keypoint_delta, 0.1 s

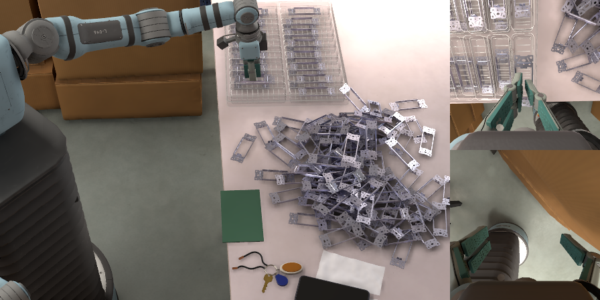R -421 1429 703, 0 100 0, -67 0 -74, 120. L 65 1320 1483, 10 99 5, 0 5 -100, 9. Camera 1420, -1 74 67, 100 1 0

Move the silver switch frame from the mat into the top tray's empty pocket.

R500500500 L501500502500501499500500508
